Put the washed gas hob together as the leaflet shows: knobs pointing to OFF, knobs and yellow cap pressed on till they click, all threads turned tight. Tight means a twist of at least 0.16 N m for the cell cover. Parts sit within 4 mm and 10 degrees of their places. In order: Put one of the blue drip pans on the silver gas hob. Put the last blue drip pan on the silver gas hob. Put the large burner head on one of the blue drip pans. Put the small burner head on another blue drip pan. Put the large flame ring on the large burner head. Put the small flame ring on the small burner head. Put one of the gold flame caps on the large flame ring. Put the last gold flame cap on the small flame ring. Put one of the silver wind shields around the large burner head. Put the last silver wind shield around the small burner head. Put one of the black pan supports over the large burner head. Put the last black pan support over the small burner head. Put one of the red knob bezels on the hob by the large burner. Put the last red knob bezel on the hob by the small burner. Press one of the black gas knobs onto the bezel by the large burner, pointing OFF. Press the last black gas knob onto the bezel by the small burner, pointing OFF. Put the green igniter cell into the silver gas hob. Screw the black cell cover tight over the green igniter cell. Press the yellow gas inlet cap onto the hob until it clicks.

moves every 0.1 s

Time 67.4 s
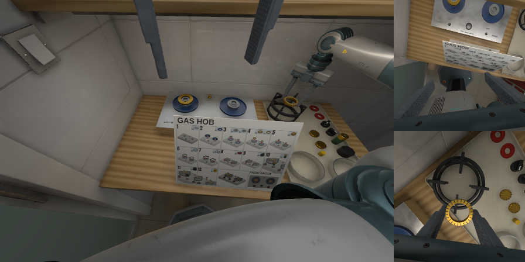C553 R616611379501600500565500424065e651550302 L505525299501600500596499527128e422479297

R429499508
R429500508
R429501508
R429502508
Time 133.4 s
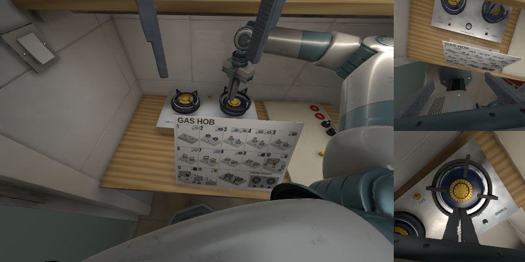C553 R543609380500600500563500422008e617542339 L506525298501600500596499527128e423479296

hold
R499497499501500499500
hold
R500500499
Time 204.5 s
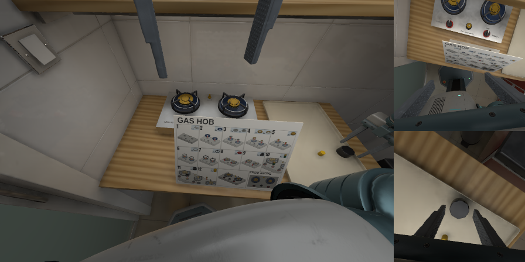C553 R679635324500600499533499406070e663556241 L505525299501600500596499527128e422479297

R499520499
R499517499
R499514499
R499509499
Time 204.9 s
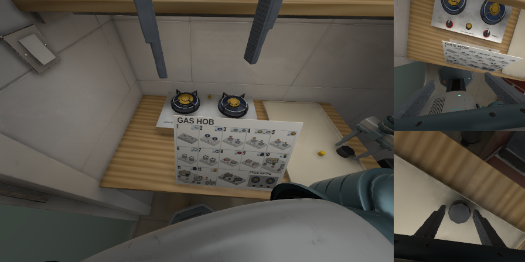C553 R679642324500600499533499406070e663556242 L505525299501600500596499527128e422479297

hold
hold
hold
R499499499501500500470
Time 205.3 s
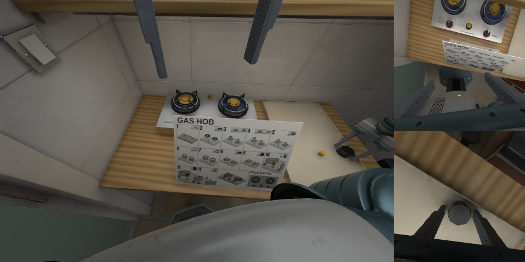C553 R679643324500600499533499406070e663556242 L505525299501600500596499527128e422479297

hold
hold
hold
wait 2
R500490499
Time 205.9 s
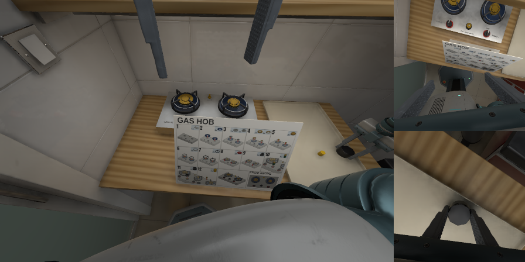C553 R679643324500600500533500406053e663556242 L505525299501600500596499527128e422479297

R498480500500499500500
R488468504500495500500
R475463509500489500500e501495505
R462466514500483500500e501497511
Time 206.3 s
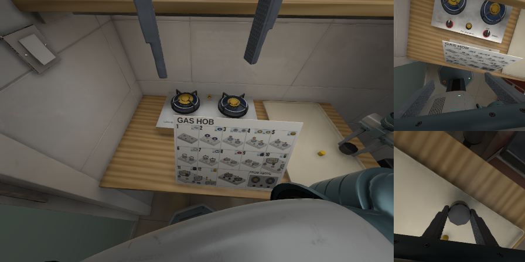C553 R676635325500600500537500407053e663554241 L505525299501600500596499527128e422479297

R453473518499478500500e501500514
R448480520500476500500
R446485519500476500500
R445488518500475500500
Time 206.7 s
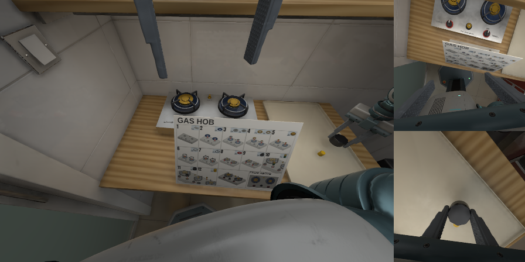C553 R660628331501600500559500419053e663554246 L505525299501600500596499527128e422479297

R444488518500475501500
R444488517500475501500e500498529
R444488517500475501500e499500531
R443488516500475500500e498500535
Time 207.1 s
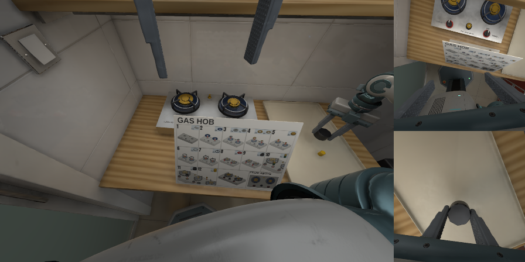C553 R643625337500600500579500439053e664553255 L505525299501600500596499527128e422479297

R443487516500475500500e497498537
R443487515500476500500e496497539
R443487515500476501500
R443488514500475501500
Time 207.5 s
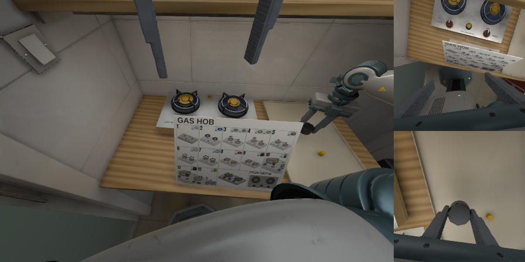C553 R624621343501600500593499463053e662552267 L505525299501600500596499527128e422479297

R443488513500475501500
R443488512500475500500
R443488512500475500500
R442488512500475500500
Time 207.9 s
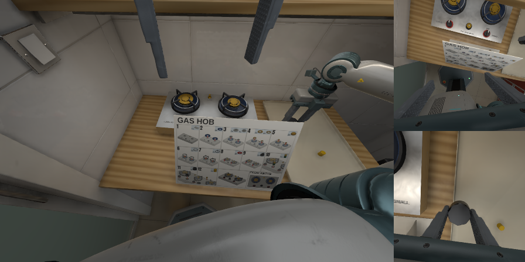C553 R606617347501600500600499490053e659550281 L505525299501600500596499527128e422479297

R442488511500475501500
R442488510500476501500
R442488510500475501500
R442488509500475500500e473491551
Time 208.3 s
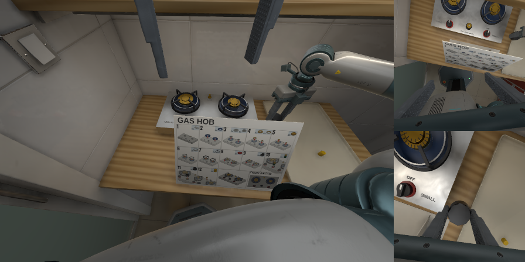C553 R588614351500600500598500518053e653549297 L505525299501600500596499527128e423479297

R442487509500475500500e471490551
R442487509500475500500e467488551
R442488508500476500500
R442488508500476500500
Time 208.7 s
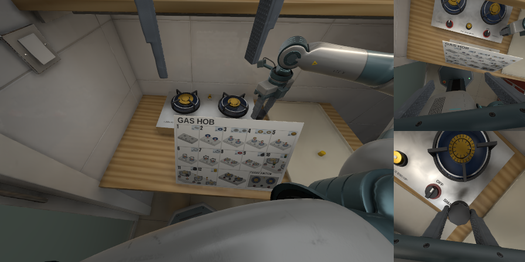C553 R569610355500600500589500545053e643545314 L506525299501600500596499527128e423479297

R442490507500476501500
R442492506500475501500
R441495505500475501500
R441499504500475500500e455496541
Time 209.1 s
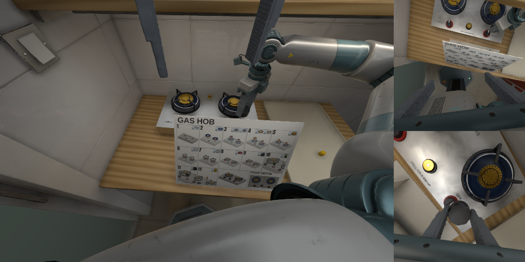C553 R551607357500600500574500567053e630543328 L506525299501600500596499527128e423478296

R441505504500475500500e453497539
R441512504501475500500e450501537
R442518503501475501500e452506533
R443522502501476501500e450511531
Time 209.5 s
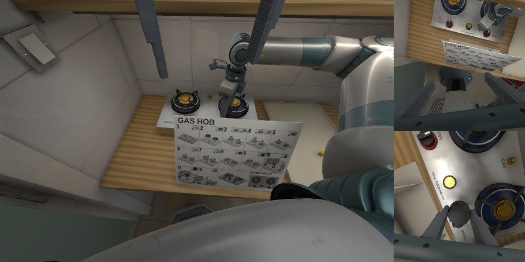C553 R532611359501600500552500585053e615543341 L506525299501600500596499527128e423479296

R447523501500478501500e452512527
R457520500500482501500
R468515499500487501500
R482508499501492500500
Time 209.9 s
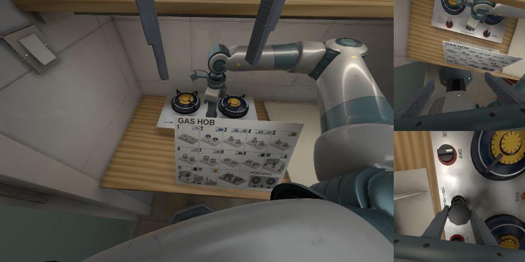C553 R518618359500600499532501595053e602546348 L506525299501600500596499527128e424479296

hold
hold
hold
hold
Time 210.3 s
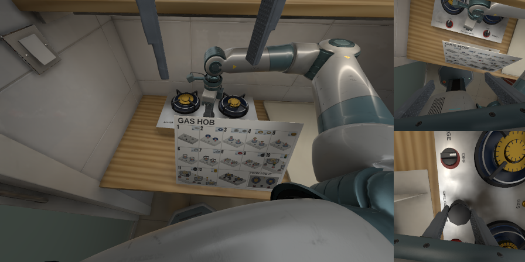C553 R515619359500600500529500596053e599547349 L506525298501600500596499527128e423479296

R499507498
R499513498
R499515498
R499512499
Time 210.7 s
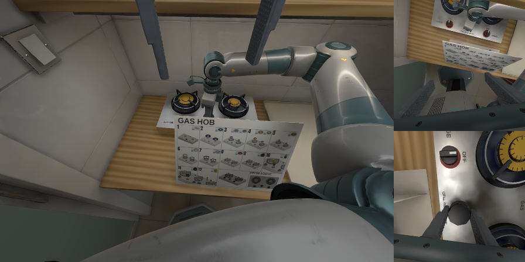C553 R515623359500600500529500596053e599549349 L506525298501600500596499527128e423479296

R499508499
R499506498500504501500
R499504498500523501500
R499502499500545500500e500501501
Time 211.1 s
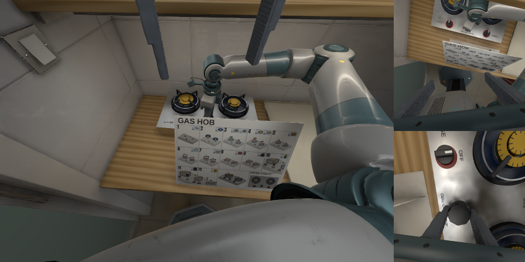C553 R515625359500600500540500591053e599550349 L506525298501600500596499527128e423479297

R499502499500562500500
R499502499500570500500
R499501499500572500500
R500501499500573500500
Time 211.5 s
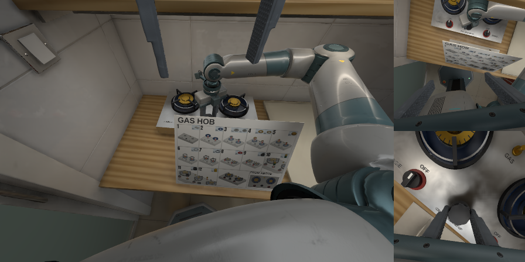C553 R515625359500600500592500539053e599550350 L506525299501600500596499527128e423479297

R500501499500574500500e500503500
R500501499500574500500
R500501499500574500500
R500501499500574500500
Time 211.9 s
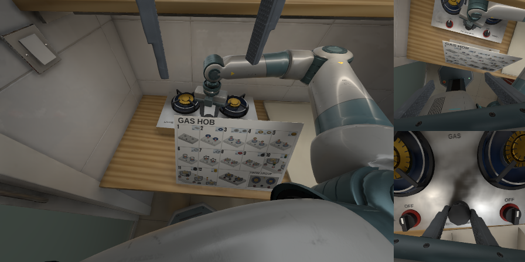C553 R515625359500600500591500459053e599551350 L506525299501600500596499527128e424479297

R500501499500574500500e500503500
R500501499500574500500
R500501499500573500500
R500501499500573500500e500503500
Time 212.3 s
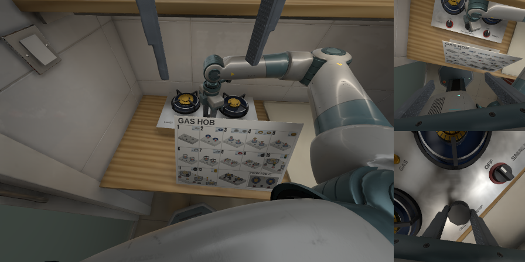C553 R515626359500600500533500406053e599553349 L506525299501600500596499527128e424479297

R500501499500574500500
R500500499500574500500
R500500499500574500500
R500500498500574500500e500503500
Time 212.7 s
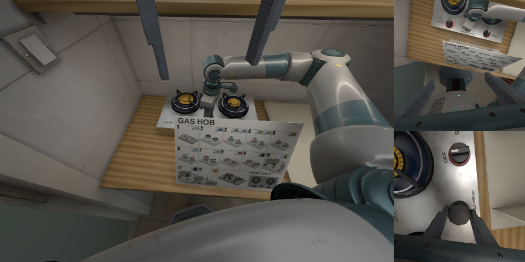C553 R515626359500600500454500411053e599553349 L506525299501600500596499527128e424479297

R500500498500574500500
R500500498500573500500
R500500498500573500500e500502500
R500500498500573500500
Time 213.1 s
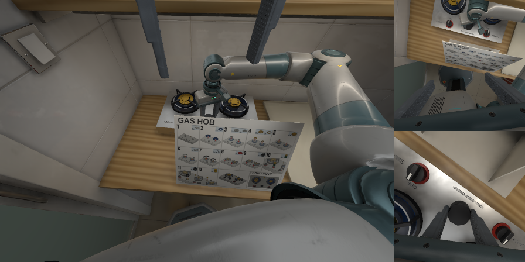C553 R515625359500600500404500473053e599554349 L506525298501600500596499527128e424479296

R500500498500573500500
R500500498500573500500
R500500498500573500500e500502500
R500499498500573500500
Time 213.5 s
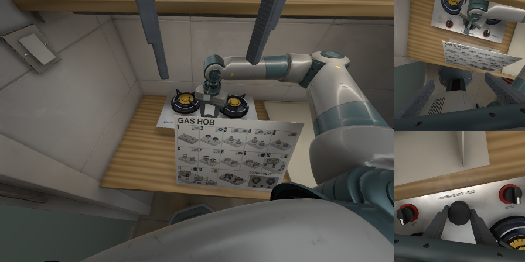C553 R515625359500600500415500552053e599555349 L506525298501600500596499527128e424479296

R500499498500573500500
R499499498500570500500
R499499498500551500500
hold
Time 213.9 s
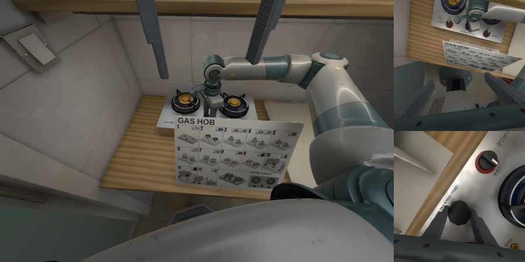C553 R515626359500600500468500595053e599556349 L506525298501600500596499527128e423479296

R499499498500511500500
hold
hold
hold
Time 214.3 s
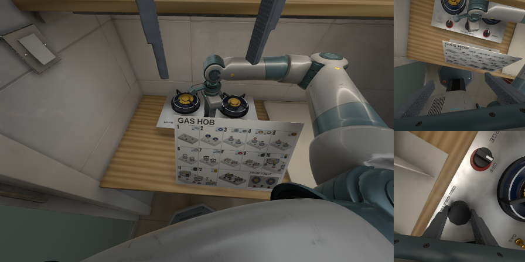C553 R515626359500600500474500597053e599556349 L506525298501600500596499527128e423479296

R499499498500500500510
hold
hold
hold
R500499500500487500500
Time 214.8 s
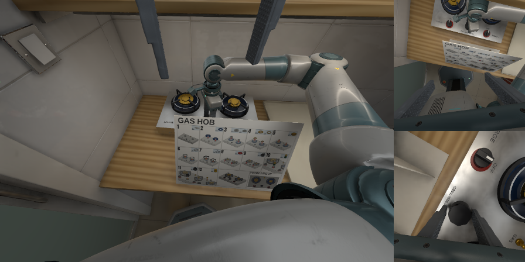C553 R515626359500600500474500597063e599556349 L506525298501600500596499527128e423479296

R500499500500464500500e501497500
R500499499500443500500
R499498499500430500500
R499499498500426500500e498495501
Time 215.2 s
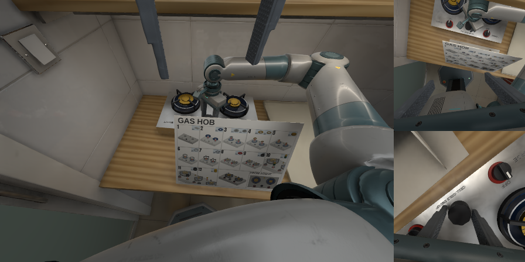C553 R515626359500600500431500572063e599555349 L506525298501600500596499527128e423479296

R499499499500424500500
R499499499500424500500
R499498499500424500500
R500499499500424500500
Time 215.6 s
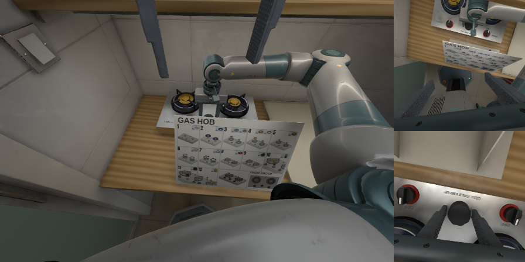C553 R515625359500600499400500496063e599554349 L506525298501600500596499527128e424478296

R500499499500424500500e501498500
R500499499500424500500
R499499499500424500500
R499499499500424500500e501498500
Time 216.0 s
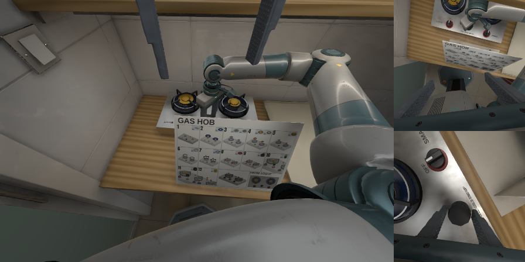C553 R515626359500600500437500422063e599553349 L506525298501600500596499527128e423479296

R499499499500424500500
R500499499500424500500
R500500498500424500500
R500499498500424500500e501498500
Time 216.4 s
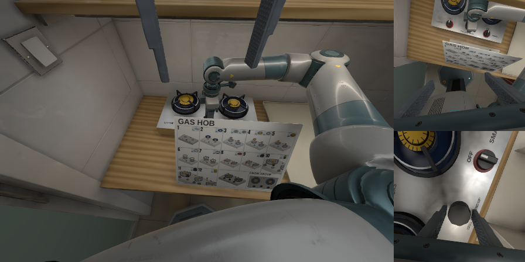C553 R515627359500600500518500402063e599554349 L506526298501600500596499527128e423479297

R499499499500424500500
R499498499500424500500
R499498499500424500500e498495501
R499499499500423500500
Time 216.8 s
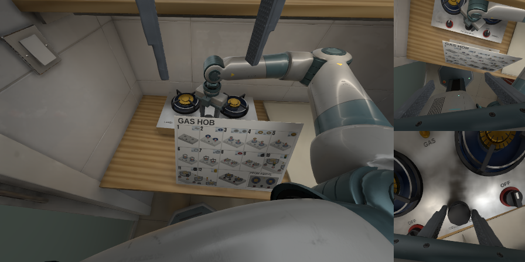C553 R515626359500600500586500448063e599552349 L506525298501600500596499527128e423479296

R500499499500423500500
R500499499500424500500
R499499499500435500497
R499499499500457499500
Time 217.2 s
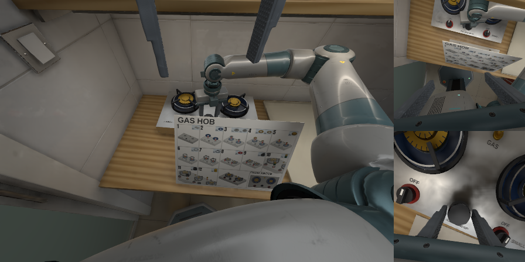C553 R515625359500600500596500529063e599551349 L506524298501600500596499527128e424478296

hold
R499499499500492500497
R500499498500498500500
R500499498500500500497
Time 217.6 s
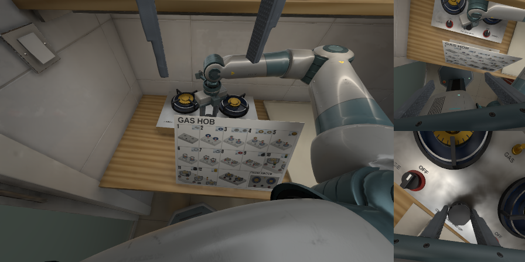C553 R515625359500600500589500546057e599551349 L506525298501600500596499527128e424478296

hold
R500499499501500500497
hold
R500499499500500500497
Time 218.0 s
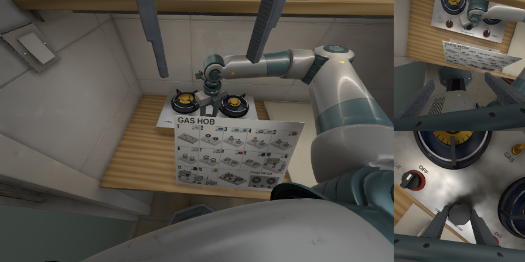C553 R515625359500600500589500546054e599551349 L506525298501600500596499527128e424478296

R500499499500511500500
R500499499500533500500e497497501
R500499499500555500500
R500499499500569500500
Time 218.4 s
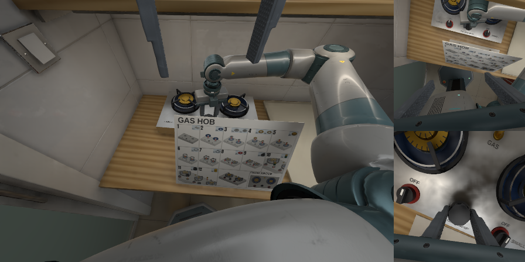C553 R515625359500600500599500511053e599550349 L506525298501600500596499527128e424478296

R500499499500574500500
R500499499500576500500
R500499499500576500500e500502500
R500498499500577500500
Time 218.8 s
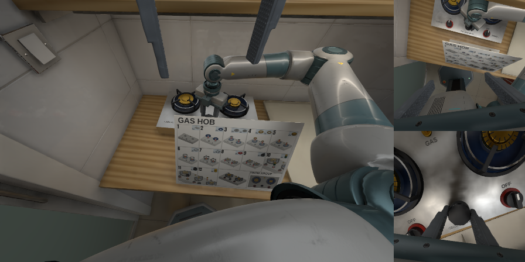C553 R515626359500600500574500433053e599552349 L506525298501600500596499527128e424479296

R500498499500577500500
R500498499500577500500
R500498499500576500500e500503500
R500498498500576500500
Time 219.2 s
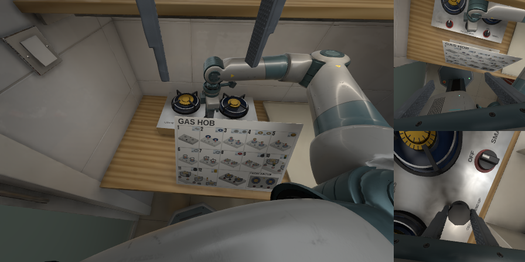C553 R515627359500600500498500400053e599554349 L506526298501600500596499527128e424479297

R500498498500576500500e499500501
R500498498500577500500
R500498498500577500500
R500498498500577500500
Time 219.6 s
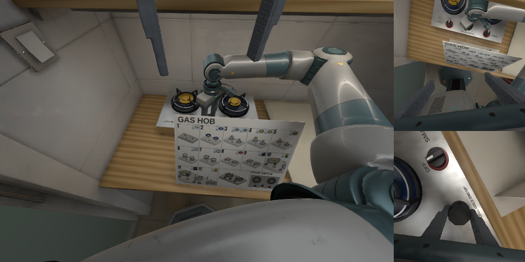C553 R515625359500600500424500435053e599552349 L506524298501600500596499527128e424478296

R500498498500577500500e500500500
R500497498500576500500
R500497498500576500500
R500497498500576500500
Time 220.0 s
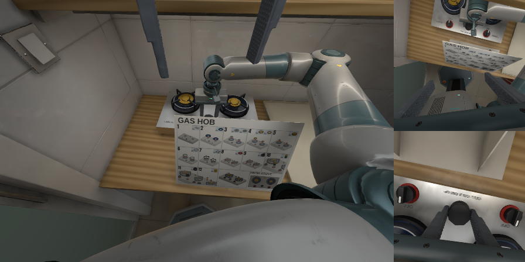C553 R515626359500600500401500515053e599554349 L506525298501600500596499527128e424478296

R500497498500577500500
R500497498500577500500e500502500
R500497499500577500500
R500497499500568500500
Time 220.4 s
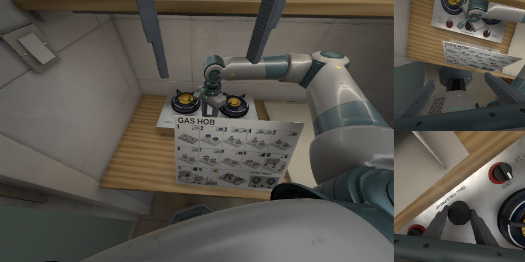C553 R515626359500600500446500584053e599555349 L506525298501600500596499527128e424478296

R500497499500546500500
hold
hold
hold
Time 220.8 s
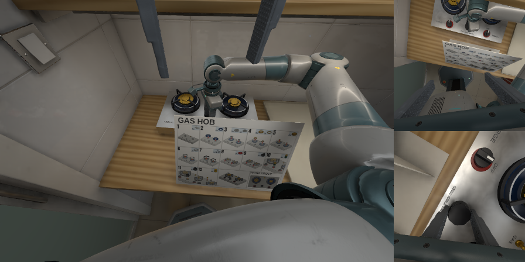C553 R515626359500600500473500596053e600555349 L506525298501600500596499527128e424478296

hold
R500497499500500500509
hold
R499497498500499500500
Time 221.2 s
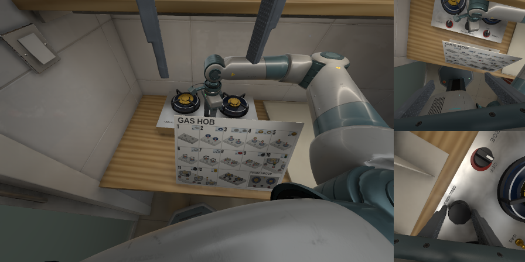C553 R515625359500600500473500596062e600555349 L506525298501600500596499527128e423478296

R499499498500481500500
R498499499500458500500e498497501
R499499499501438500500
R499499499501428500500
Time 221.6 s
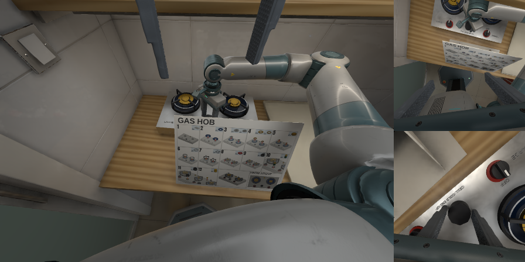C553 R515626359500600500434500575062e599555349 L506525298501600500596499527128e423479296

R500499498500425500500
R500499498500424500500e500497500
R499499499500424500500
R499499499500424500500
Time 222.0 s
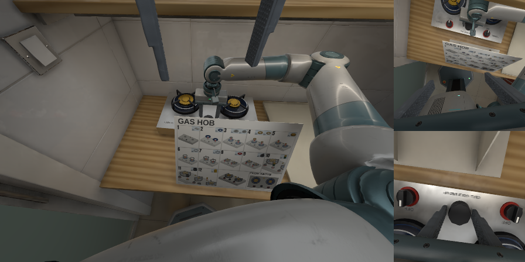C553 R515627359500600500400500500062e599555349 L506526299501600500596499527128e423479297

R499499499500424500500
R500499499500424500500
R500498499500424500500e498496501
R500499499500424500500
